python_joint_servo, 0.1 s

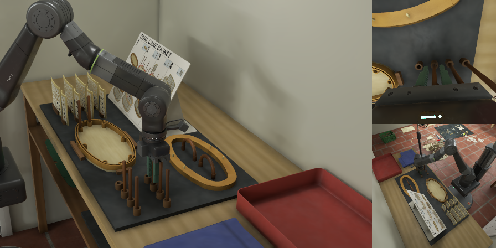R joints 38 46 69 0 65 -37, 480 -410 61, 0 0 -100, -2 -100 0, 28. Torso joints 372. Base. Camera -58 -1510 824, 45 78 -44, 87 -49 4
arm.servo_j([0.662, 0.811, 1.203, 0.002, 1.126, -0.639])
arm.gripper.move(0.028)
torso.move(0.372)
base.move(0.000, 0.000, 0.000)

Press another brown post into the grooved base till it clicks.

arm.servo_j([0.661, 0.810, 1.202, 0.002, 1.128, -0.638])
arm.gripper.move(0.000)
